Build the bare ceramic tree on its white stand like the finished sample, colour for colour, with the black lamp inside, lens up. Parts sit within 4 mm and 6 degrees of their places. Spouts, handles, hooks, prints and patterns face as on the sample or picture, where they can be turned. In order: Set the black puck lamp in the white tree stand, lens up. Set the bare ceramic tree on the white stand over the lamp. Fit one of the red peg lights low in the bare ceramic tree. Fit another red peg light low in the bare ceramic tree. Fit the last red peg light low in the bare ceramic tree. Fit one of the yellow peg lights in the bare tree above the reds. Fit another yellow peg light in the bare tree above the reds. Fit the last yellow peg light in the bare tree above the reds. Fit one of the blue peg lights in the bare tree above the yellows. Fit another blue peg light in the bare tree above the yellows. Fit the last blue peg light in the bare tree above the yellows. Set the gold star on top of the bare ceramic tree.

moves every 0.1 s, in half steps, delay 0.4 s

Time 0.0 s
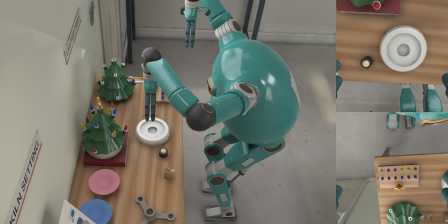C545 R531740616500600500498500400126t500425646i512574647m488574647e533704687 L491766530500600500502500600126t500575645i512426647m488426647e531723469

hold
R502494500e485506496 L500492500e494506499
R504478500500500502500e466510488 L502476500500500502500e486512498
R504460500e458502481 L502458500e484506500
R502448500500500502500e463492478 L502446500500500502500e484496504
R502444500e473484479 L502444502e485490508
R502452500e482482482 L500454502e489488509
R500464500e488482487 L498464500e493486509
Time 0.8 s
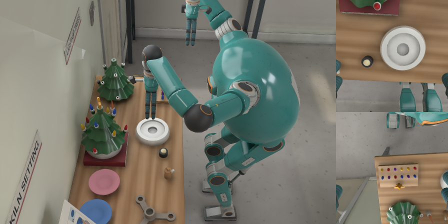C545 R531736616499600500498500400126t500425646i512574647m488574647e530705686 L491763529499600500502500600126t500575645i512426647m488426647e530724469

R494482499500500498500e491492493 L496484500500500498500e495494509
R492498499500500496500e489506495 L496502500500500496500e491512507
R494506501 L498510500e491516505
hold
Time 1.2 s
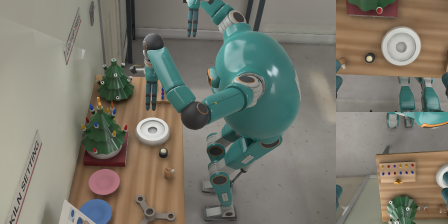C545 R532725616498600499498499400126t500425646i512574647m488574647e524702682 L491751530498600500502500600126t500575645i512426647m488426647e527722470

hold
hold
hold
B500504500
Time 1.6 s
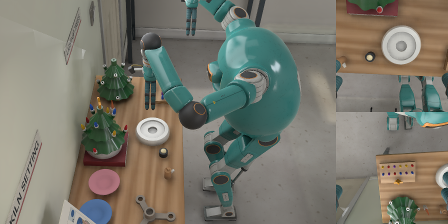C545 R530724616500600499498499400126t500425646i512574647m488574647e522702681 L490751530500600500501500600126t500575645i512426647m488426647e526723471

B499511500
B498518500
B498523500
B497528499
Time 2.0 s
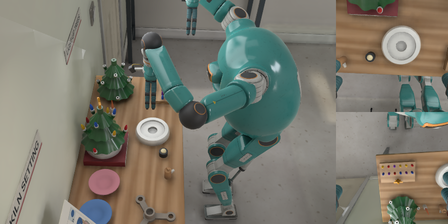C545 R531724616500600499498499400126t500425646i512574647m488574647e522702681 L491751530500600500501500600126t500575645i512426647m488426647e526723471

B497531499
B497534499
B497535500
B497535500
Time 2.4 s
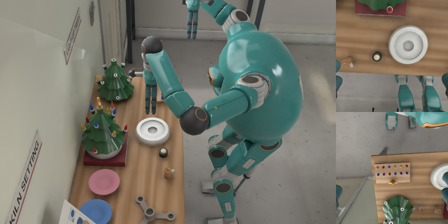C545 R531724609500600499498499400126t500425646i512574647m488574647e523702674 L491751523499600500502500600126t500575645i512426647m488426647e526723465

B497533500
B497530499
B497525499
B498520500
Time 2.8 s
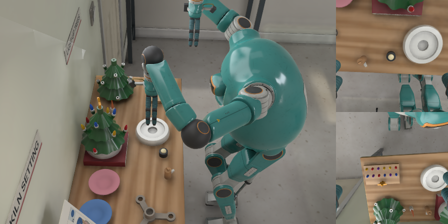C545 R532724593500600499498499400126t500425646i512574647m488574647e524702660 L492751507499600500502500600126t500575645i512426647m488426647e527723450

B499514500
B500508500
hold
hold
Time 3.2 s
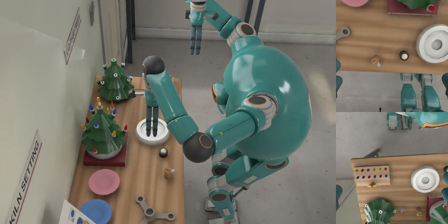C545 R534724581500600499498499400126t500425646i512574647m488574647e525702647 L493751494499600500502500600126t500575645i512426647m488426647e528723437

hold
hold
hold
hold
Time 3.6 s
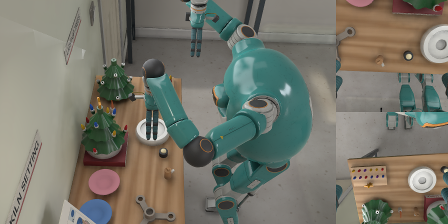C545 R533724578500600499498499400126t500425646i512574647m488574647e525702643 L493751492500600500502500600126t500575645i512426647m488426647e528723433

hold
R489504505500498500500t500503500i500497500m500497500e507498509 L502512504500508500500t500497500i500503500m500503500e504496498
R473510511500494500500t500512500i500489500m500489500e515498522 L507526509500516500500t500488500i500512500m500512500e507492495
R448520522500488500500i500488500m500488500e522500534 L512542515500526500500t500488500i500512500m500512500e511488493
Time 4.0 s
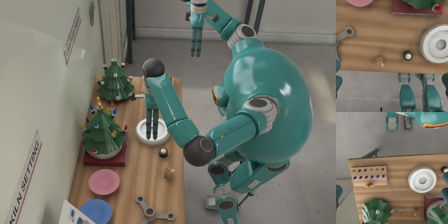C545 R534724578500600499498499400126t500425646i512574647m488574647e525702643 L493751492499600500502500600126t500575645i512426647m488426647e528723433

R427528531500484500500t500510499i500489499m500489499e527502541 L514552518500534500500t500489500i500511500m500511500e507498493
R412534538500480500500t500507499i500490499m500490499e527504539 L514560520500538500500t500493500i500511500m500511500
R406536539500478500500t500506500i500489500m500489500e524502531 L515562522502538500500t500494500i500511500m500511500
R404536541500478502500t500506500i500488500m500488500e519500522 L515560522502538500500t500495500i500511500m500511500
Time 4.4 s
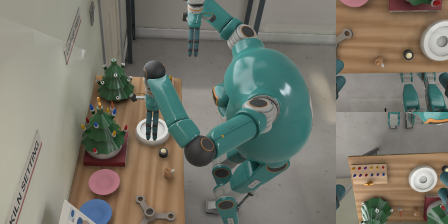C545 R530725580500600499501499400118t500432646i512567647m488567647e527702645 L494754493499600500510500600118t500568646i512433647m488433647e529722433

R402536542500476502500t500506500i500487500m500487500e510502513 L516560520500538500500t500494500i500511500m500511500
R402536542500476502500t500507500i500488500m500488500e501506506 L514558520500538500500t500493500i500511500m500511500
R402538542500478502500t500508500i500488500m500488500e490518501 L515562522500538500500t500492500i500511500m500511500
R402540540500478502500t500509500i500488500m500488500 L517562522500540500500t500491500i500511500m500511500
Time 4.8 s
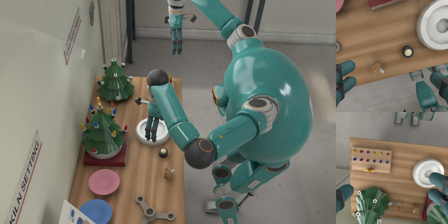C545 R511733588501600499516499401095t500441646i512554647m488554647e532702653 L497767498500600500537500593095t500558646i512446647m488446647e529724432

R404536537500476502500t500509500i500488500m500488500 L517558522502540500500t500491500i500505500m500505500
R410534537500478502500t500509500i500490500m500490500 L516560520502538498500t500491500i500505500m500505500
R419530534502480502500t500509500i500495500m500495500 L514562520500538500500t500492500
R440522523502486500500t500511500i500496500m500496500 L514560520500538500500t500500499
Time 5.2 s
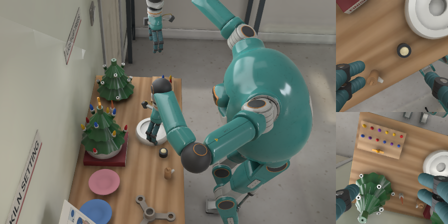C545 R490741597501600499532499405073t500449646i512540647m488540647e532704654 L500780502500600500562501579075t500551646i512459647m488459647e527731433

R463514512500492500500t500512500i500498500m500498500 L514558518500536500500t500496499i500506499m500506499
R483506506500496502500t500503499i500496499m500496499 L509548511500530500500i500501500m500501500
Rt500509498i500491498m500491498 L504534504502520500500t500493499i500504499m500504499
R500500498t500502500i500499500m500499500 L500518500502510500500t500487499i500507499m500507499
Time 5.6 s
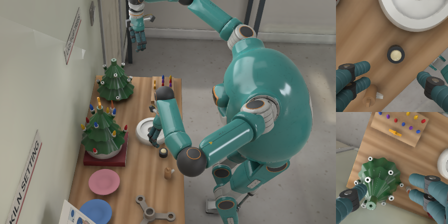C545 R472748605501600500546499411052t500460646i512530647m488530647e526711651 L503793507500600500582500557060t500541646i512464647m488464647e524738435

R500500498t500509498i500496499m500496499 Lt500498500i500498500m500498500
Rt500500501i500505501m500505501 L500500500
Lt500505501
Ri500504501m500504501
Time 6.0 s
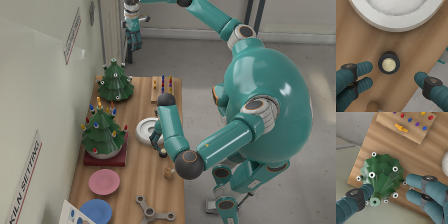C545 R468749606500600500548500412038t500469645i512524646m488524646e525712649 L505803509500600500591500541052t500537645i512468646m488468646e523744437

L500500500
L498510500
L496520498
L496530498
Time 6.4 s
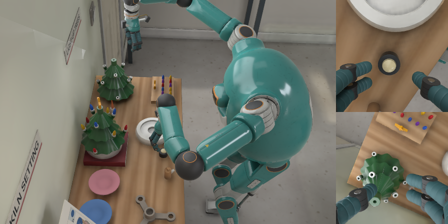C545 R468749606500600500548500412038t500472645i512527646m488527646e525712649 L505803509500600500592500540053t500535645i512466647m488466647e523745436

L498536498
L500534500
L500524500498500502500
L500512500
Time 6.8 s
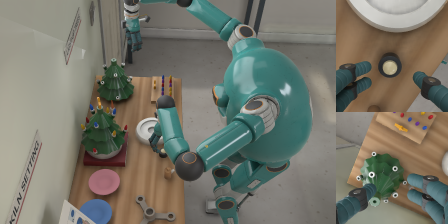C545 R468749606500600500548500412040t500471645i512528647m488528647e525712649 L504806509500600500592500540054t500536646i512465647m488465647e523746436

hold
hold
Lt500496500i500504500m500504500
Lt500495500i500505500m500505500
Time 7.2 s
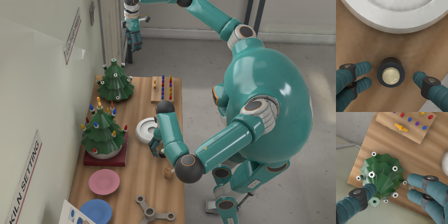C545 R468749606500600500548500412040t500471645i512528647m488528647e525712649 L504812509500600499592501540054t500536646i512465647m488465647e523749437

Lt500495500
Lt500495500i500505500m500505500
Lt500495500i500505500m500505500
Lt500495500i500505500m500505500
Lt500495500i500505500m500505500
Lt500495500i500505500m500505500
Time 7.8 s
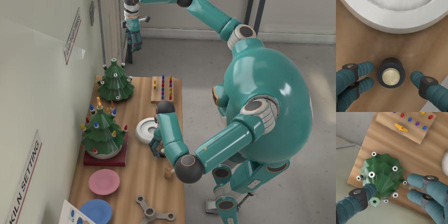C545 R468749606500600500548500412040t500471645i512528647m488528647e525712649 L504812509500600499592501540046t500532646i512469647m488469647e523750437

Lt500495500i500505500m500505500
Lt500499500i500501500m500505500
Lt500497499i500502499m500502499
Lt500493498i500504499m500504499
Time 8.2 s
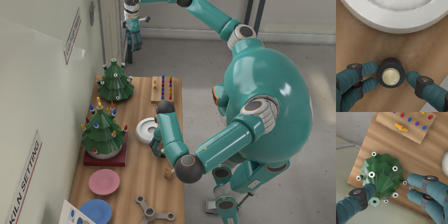C545 R468749606500600500548500412040t500471645i512528647m488528647e525712649 L504812509500600499592501540035t500527646i512474647m488474647e523750437

L500500500t500489497i500507498m500505498
L500490500t500490497m500506498
L500474500t500490497i500507498m500507498
L500450500
L498434500e498458498
L497438506
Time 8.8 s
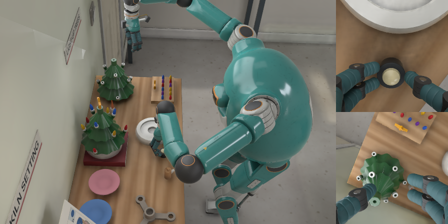C545 R468749606500600500548500412040t500471645i512528647m488528647e525712649 L504812509500600499592501540031t500524646i512476647m488477647e523750437

L494452515
L484474536
L475490559
L469502580
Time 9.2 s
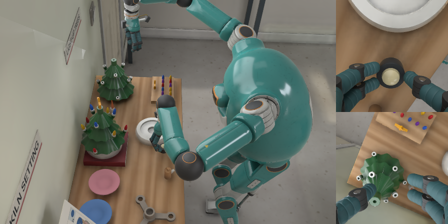C545 R468749606500600500548500412040t500471645i512528647m488528647e525712649 L504803509499600500592501540030t500524646i512477646m488477647e523744437

L464502591
L466502587
L469502576
L476502557
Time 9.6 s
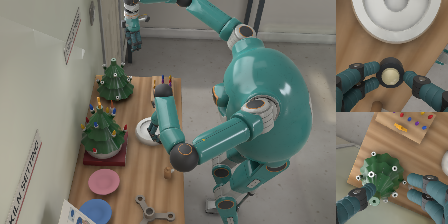C545 R468749606500600500548500412040t500471645i512528647m488528647e525712649 L501796516500600500592500540030t500524646i512477646m488477647e518742444

L486502534
L494500515
hold
hold
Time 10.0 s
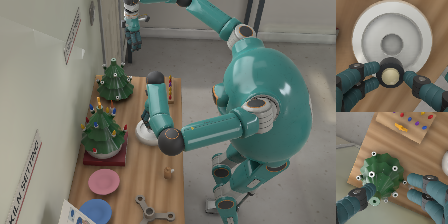C545 R468749606500600500548500412040t500471645i512528647m488528647e525712649 L494796534500600499592500540030t500524646i512477646m488477647e509744462

hold
L500512500
L500526500
L500540500
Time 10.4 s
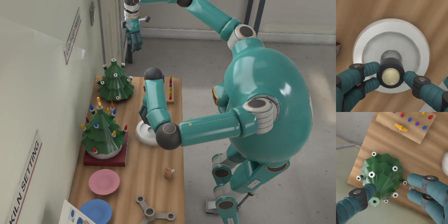C545 R468749606500600500548500412040t500471645i512528647m488528647e525712649 L492796539500600500592500540030t500524646i512477646m488477647e507744467

L500544500
L502540500
L502528502
L500520502
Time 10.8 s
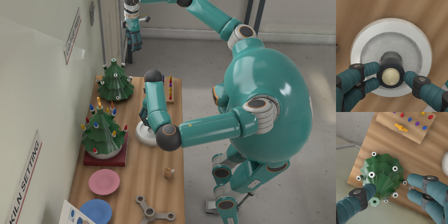C545 R468749606500600500548500412040t500471645i512528647m488528647e525712649 L492800539500600500592500540030t500524646i512477646m488477647e508746466

L500516500
L500510500
hold
hold
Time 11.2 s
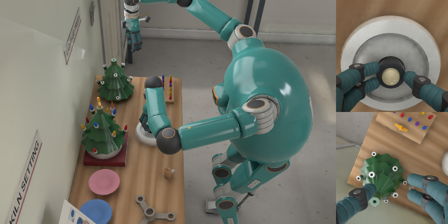C545 R468749606500600500548500412040t500471645i512528647m488528647e525712649 L492807539500600500591500540030t500524646i512477646m488477647e508750466

hold
R492500501 Lt500495499i500504499m500504499
R480502500 Lt500501500i500501500m500501500
R462504500e483496472 L500494500t500502500i500498500m500498500
R443506499 L500486500t500503500i500497500m500497500
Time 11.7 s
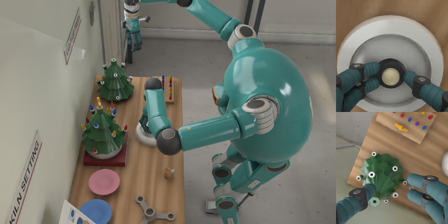C545 R468749606500600500548500412040t500471645i512528647m488528647e525712649 L492809539500600500592500540030t500524646i512477646m488477647e508751467

R429508498 L500470500t500503500i500496500m500496500
R423514499 L500452500t500507500i500493500m500493500
R436528501 L500436498
R452538502 L500424496
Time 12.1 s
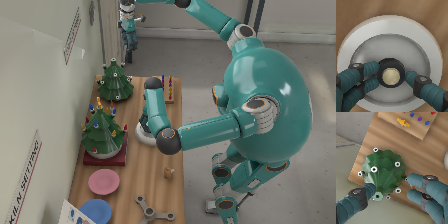C545 R462749606500600500548499412040t500471645i512528647m488528647e523712646 L492809539500600500592500540033t500526646i512476647m488476647e508751467

R470534501 L504424481
R486522502 L510436461e512458464
R496510498 L516456434
L522472413
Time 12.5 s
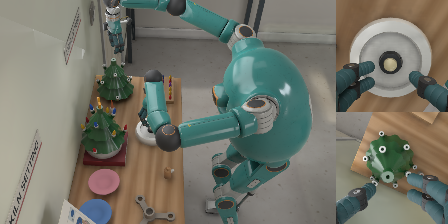C545 R448754606501600499548499412040t500471645i512528647m488528647e515714633 L492797539500600500592500540046t500532646i512469647m488469647e507746466

L527482400
R500500500 L526482398
L525484400
L525484400
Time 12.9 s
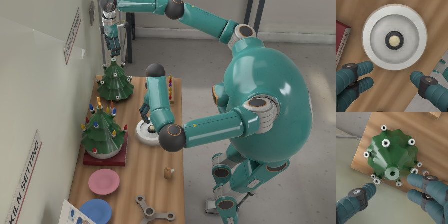C545 R445758606500600499548499412040t500471645i512528647m488528647e513717630 L495785528499600500592501540048t500533646i512468647m488468647e510738459

L527482400
R500500500 L526482398
L525484400
L525484400
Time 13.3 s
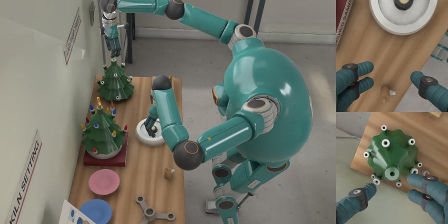C545 R445758606500600499548499412040t500471645i512528647m488528647e513717630 L500782507499600500592501540048t500533646i512468647m488468647e521735439

L525484400
L525482400
L524482399
L524482399
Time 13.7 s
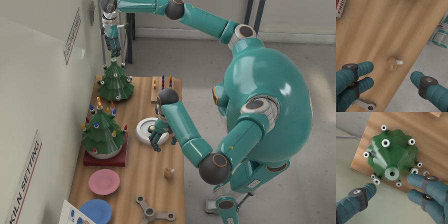C545 R445758606500600499548499412040t500471645i512528647m488528647e513717630 L506778485499600500592501540048t500533646i512468647m488468647e540730422

L526484398500500500500
L525484400
L523484407e579466507
L521486417
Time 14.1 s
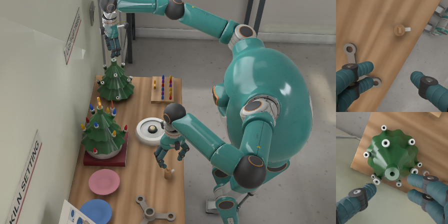C545 R445758606500600499548499412040t500471645i512528647m488528647e513717630 L511774463500600499592501540048t500533646i512468647m488468647e563720413

L515490440
L510494463
L504498483
hold
